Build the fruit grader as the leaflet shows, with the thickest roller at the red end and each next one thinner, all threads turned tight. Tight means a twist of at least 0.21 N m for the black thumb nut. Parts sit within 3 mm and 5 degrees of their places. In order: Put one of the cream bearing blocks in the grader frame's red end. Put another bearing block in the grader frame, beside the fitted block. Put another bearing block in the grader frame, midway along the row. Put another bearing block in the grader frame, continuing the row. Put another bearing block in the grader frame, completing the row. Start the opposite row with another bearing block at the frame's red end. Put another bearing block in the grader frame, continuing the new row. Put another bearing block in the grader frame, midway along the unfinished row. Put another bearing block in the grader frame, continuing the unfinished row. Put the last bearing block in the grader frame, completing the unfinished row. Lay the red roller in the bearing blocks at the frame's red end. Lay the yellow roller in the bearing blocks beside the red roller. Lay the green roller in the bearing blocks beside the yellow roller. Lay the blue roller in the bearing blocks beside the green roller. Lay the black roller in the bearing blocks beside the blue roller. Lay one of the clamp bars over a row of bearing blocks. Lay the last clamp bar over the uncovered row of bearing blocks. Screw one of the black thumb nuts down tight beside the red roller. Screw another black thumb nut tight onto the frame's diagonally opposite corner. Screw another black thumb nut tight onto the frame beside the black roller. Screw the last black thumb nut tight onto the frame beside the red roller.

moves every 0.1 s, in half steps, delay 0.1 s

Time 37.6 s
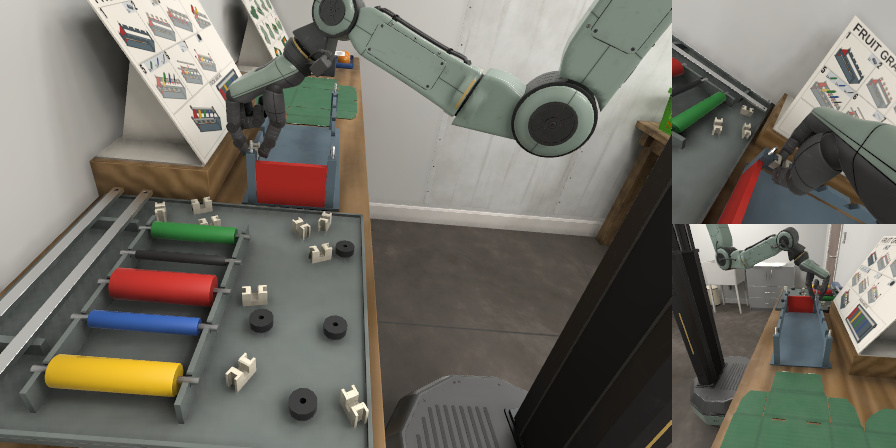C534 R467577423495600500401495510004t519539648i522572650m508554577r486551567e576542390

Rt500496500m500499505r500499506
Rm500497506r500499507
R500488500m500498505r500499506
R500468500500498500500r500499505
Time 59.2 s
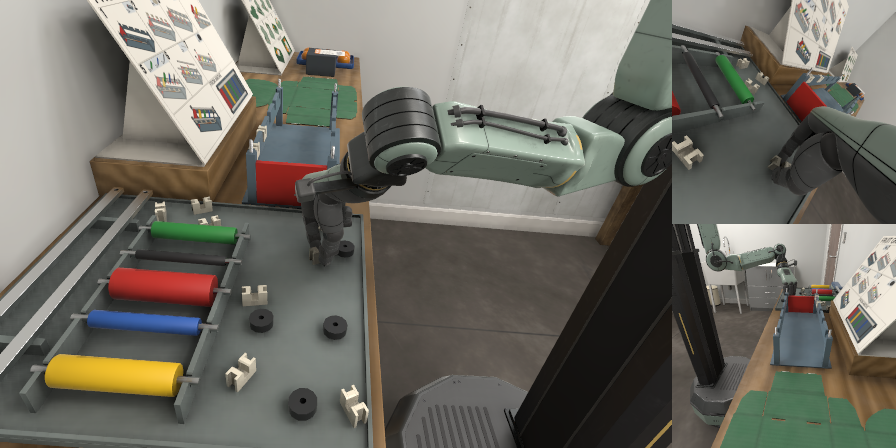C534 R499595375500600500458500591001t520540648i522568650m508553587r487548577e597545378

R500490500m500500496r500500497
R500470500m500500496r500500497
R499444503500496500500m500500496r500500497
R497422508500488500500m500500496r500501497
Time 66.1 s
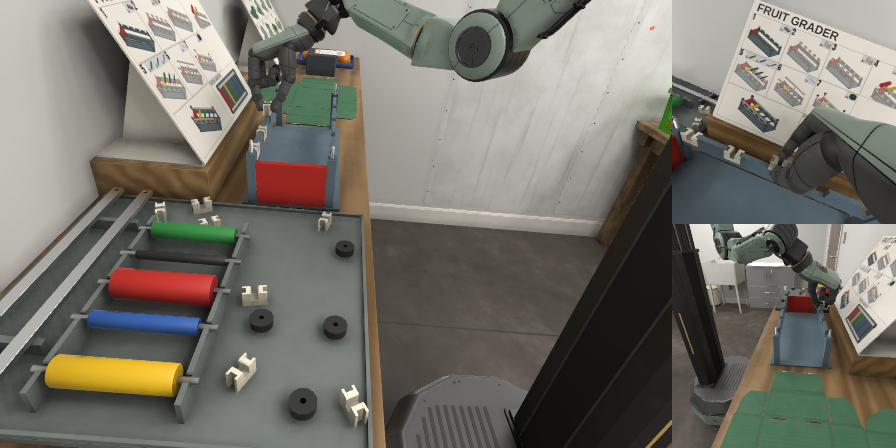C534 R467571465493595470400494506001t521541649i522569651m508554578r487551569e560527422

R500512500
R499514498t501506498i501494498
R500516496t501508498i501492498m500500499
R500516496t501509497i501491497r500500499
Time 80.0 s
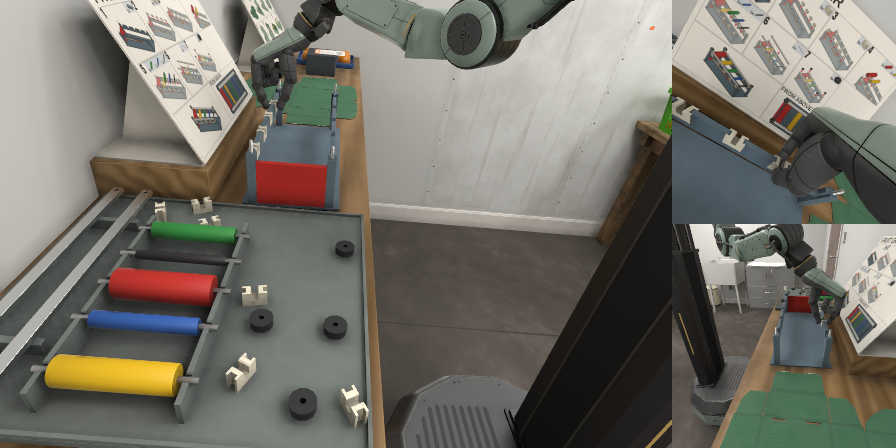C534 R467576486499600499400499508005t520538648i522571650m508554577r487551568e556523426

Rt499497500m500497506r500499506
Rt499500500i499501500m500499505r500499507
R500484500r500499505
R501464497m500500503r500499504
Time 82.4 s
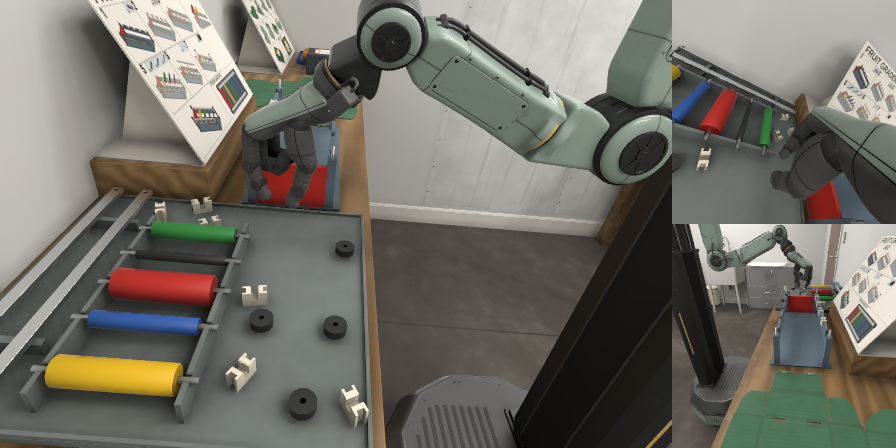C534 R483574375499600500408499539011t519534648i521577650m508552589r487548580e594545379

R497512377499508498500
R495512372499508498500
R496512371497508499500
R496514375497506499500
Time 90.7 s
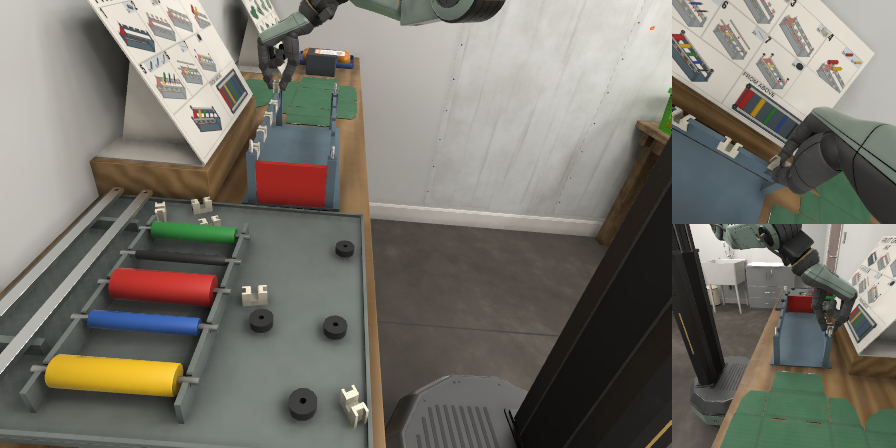C534 R467571507495600500400495508001t520541649i522567650m508554576r487552567e552509441

R500516500
R498502501
R500500500
hold
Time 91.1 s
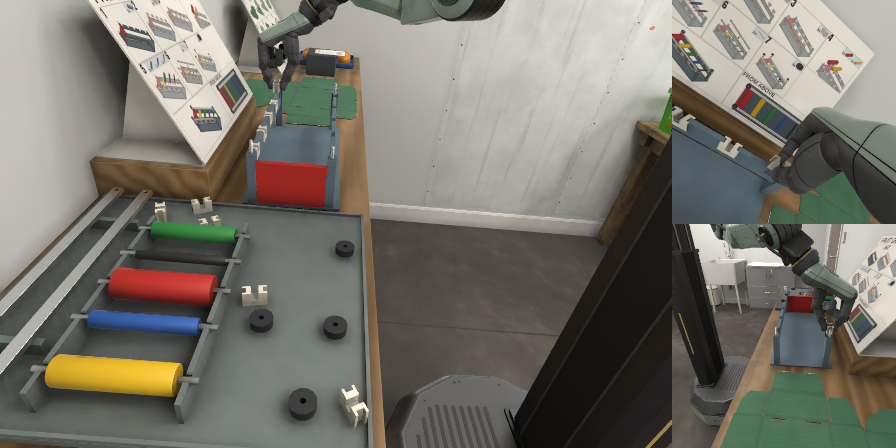C534 R467571507495600500400495508001t520541649i522568650m508554576r487552567e552509441

hold
hold
hold
hold
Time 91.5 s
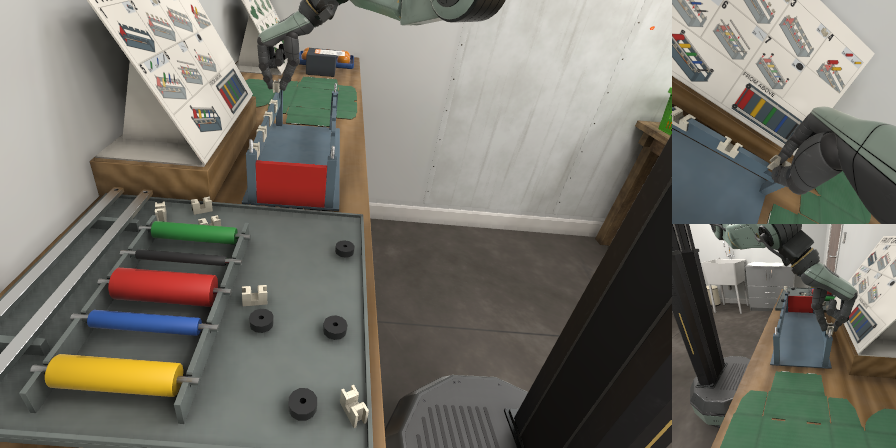C534 R467571507495600500400495508001t520541649i522568650m508554576r487552567e552509441

R502502499
R506502499
R504504500
R502510499
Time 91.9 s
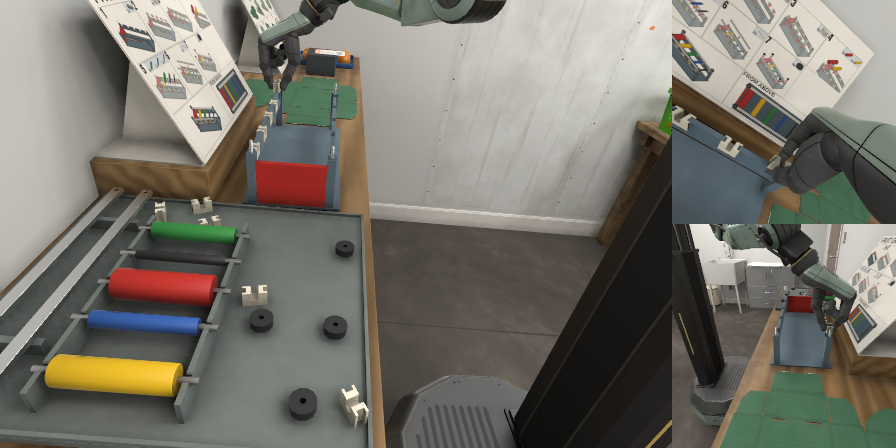C534 R467571507495600500400495508001t520541649i522568650m508554576r487552567e552510441

R500510500
R500510500
R500510500
R500510500
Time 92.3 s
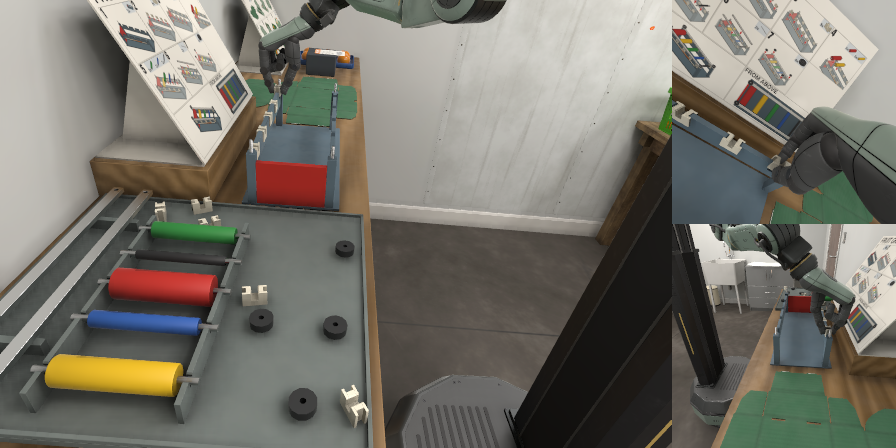C534 R468574507495600500400495508001t520541649i522567650m508554576r487552567e552510441

R500510500
R500510500
R500512500
R500510500
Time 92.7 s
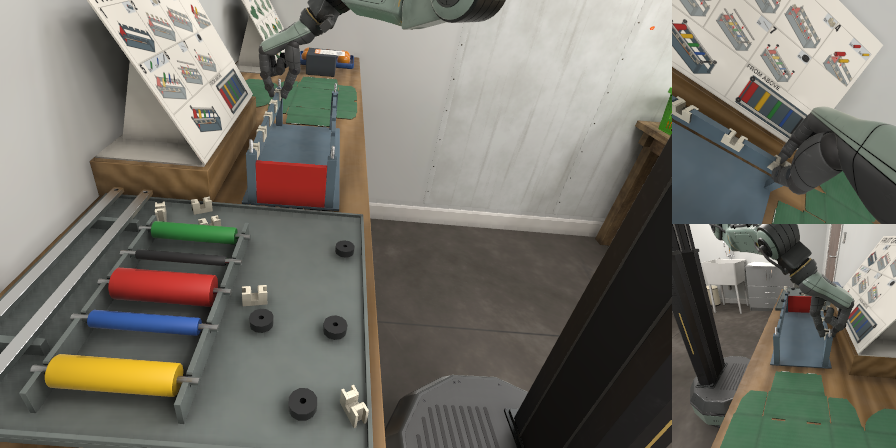C534 R468576507495600500400495508001t520541649i522567650m508554576r487552567e552509441

R500508500
hold
hold
R498502501
hold
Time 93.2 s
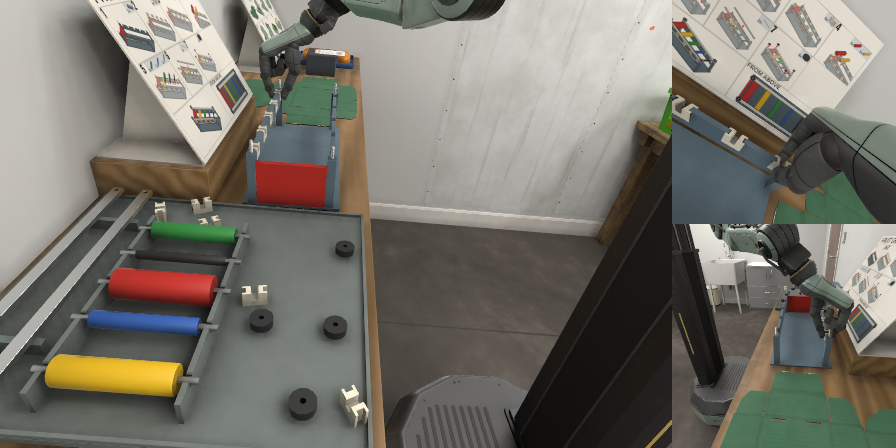C534 R467576507495600500400495508001t520541649i522567650m508554576r487552567e552509442

hold
hold
R500500500
hold
hold
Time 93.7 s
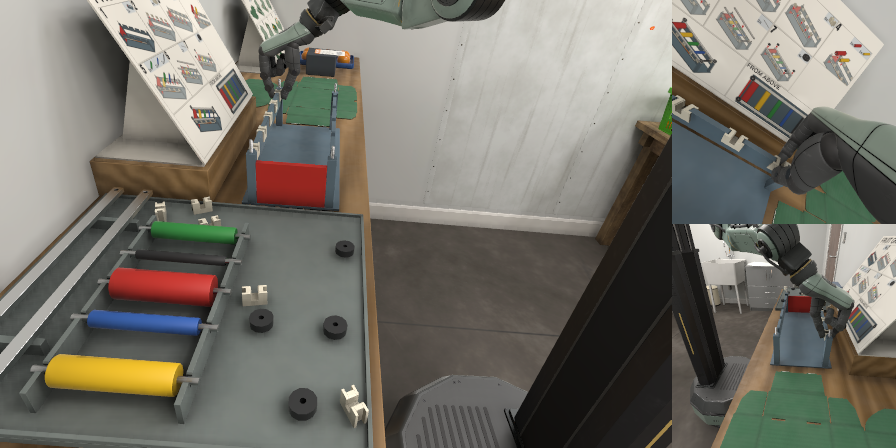C534 R467576507495600500400495508001t520540649i522567650m508554576r487552567e552509442

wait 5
Rt501512497i502489496
R500500500t501505499i501495499
Rt500499500i500501500
hold
hold
Rt500499500i500501500
Rt500498500i499502500
Rt500494500i499507500m500499502r500499502
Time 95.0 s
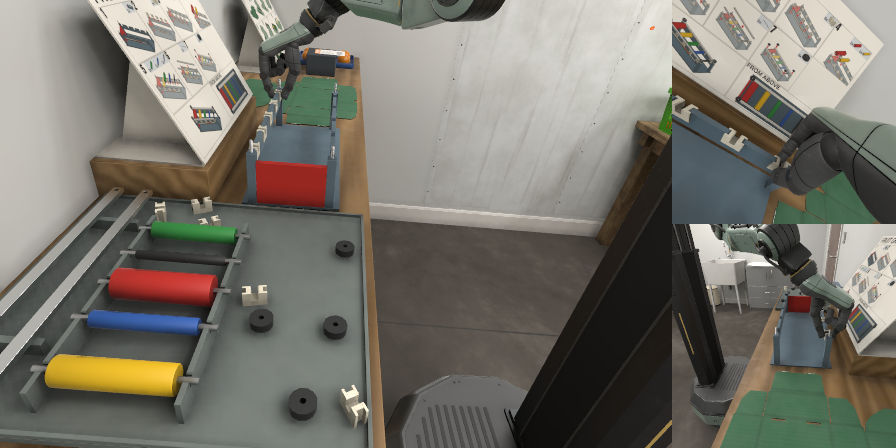C534 R467576507495600500400495508005t520538649i522569650m508554576r487552567e552509442

Ri499509499m500501505r500498506
Rt500497500i499507500m500500506
Rt500501500m500499509r500499507
Rr500499506
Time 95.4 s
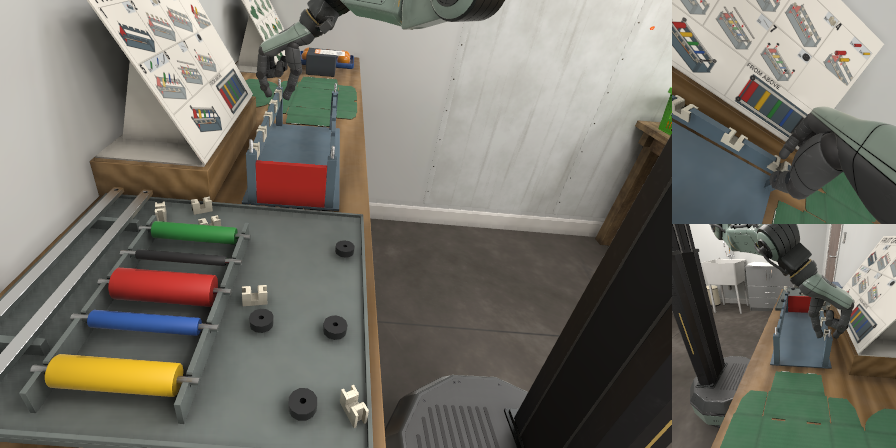C534 R467576507495600500400495508014t520533649i521578650m508554581r487550573e552509442

Ri500499500m499500503r500498505
R499488498m499500503r500499503
R501472497
R499460483497502499500r500500501
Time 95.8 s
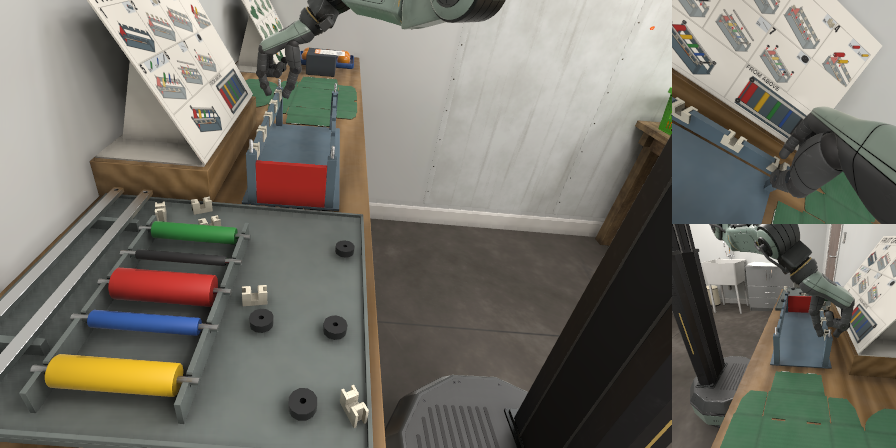C534 R467574507495600500400495508012t520535649i521578650m508553587r487548579e552509441

R499458461496506500500m500500502
R497460447496508502500
R493472429496510502500
R492488412494514501500
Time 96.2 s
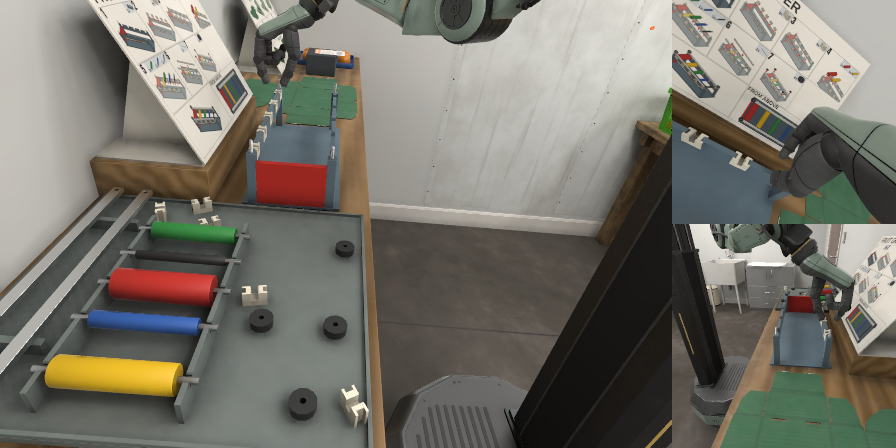C534 R467565498494600499401494513011t520535649i521577650m508553590r487548580e554516435

R492498397492516501500
R489498385492520501500
R491500378490522502500
R490500376490524502500
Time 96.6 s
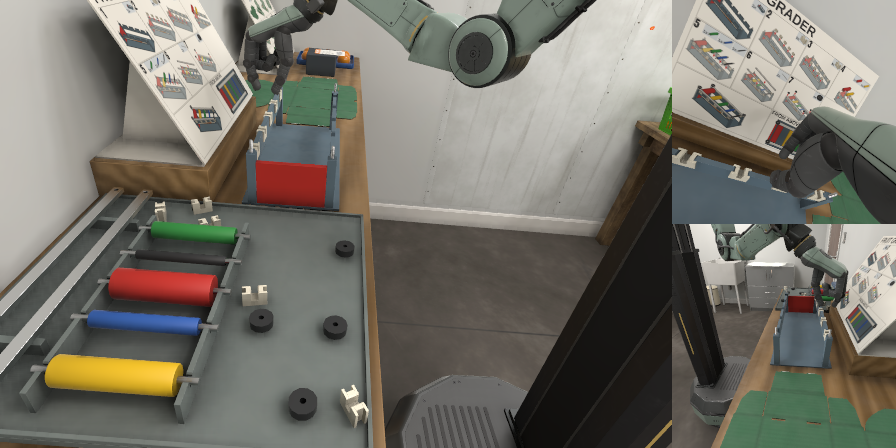C534 R465564474492600494404494527011t520535649i521577650m508553590r487548580e559528419

R490500376488524503500
R490500376488526503500
R492500375488526503500
R490500376488526503500
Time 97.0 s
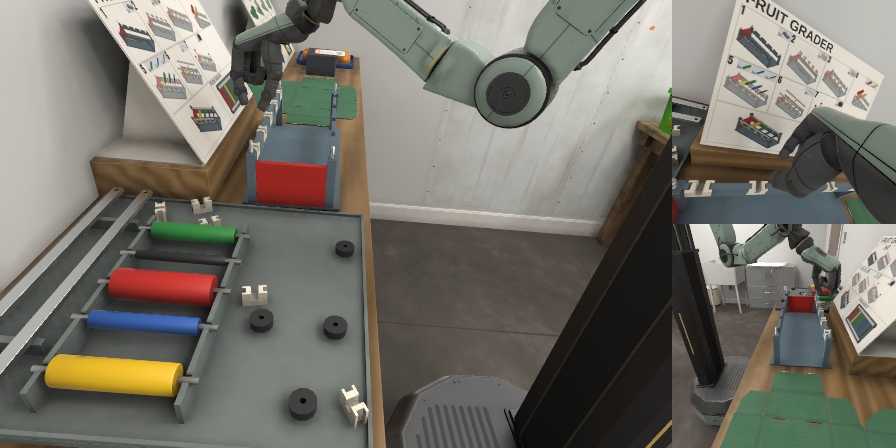C534 R462564447488599488412495546011t520535649i521577650m508553590r487548580e566537402

R491500378488524503500
R491500378490524502500
R491500378490524502500
R490500376490522502500
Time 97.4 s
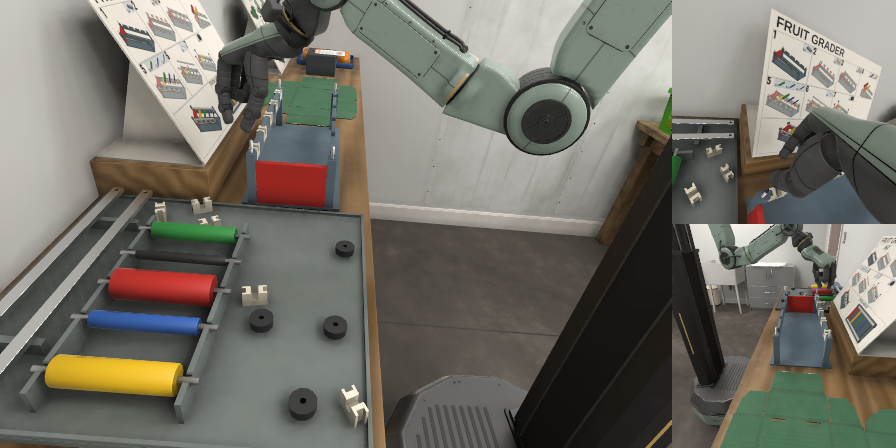C534 R460563419483597484422497563011t520535649i521577650m508553590r487548580e572541389

R492514381492518501500
R493542394492516501500
R494570422492512501500
R495582459496506502500
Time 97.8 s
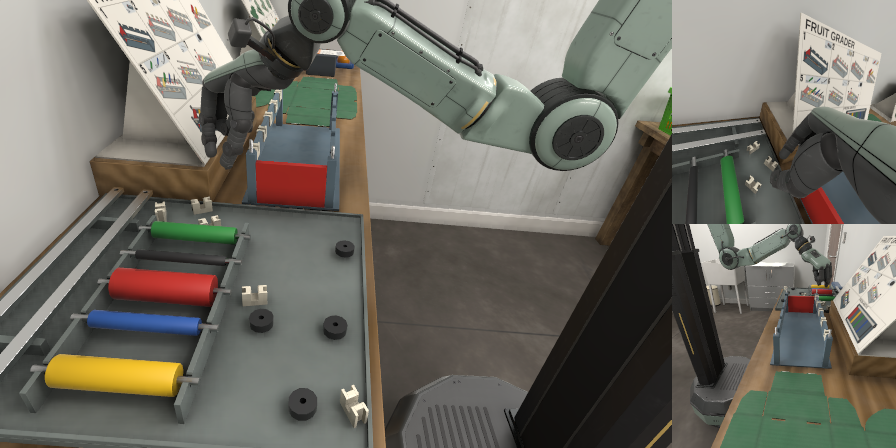C534 R458570394479596481432499574011t520535649i521577650m508553590r487548580e575542381

R498580486498502501500
R501568497
R501544502
R501520502
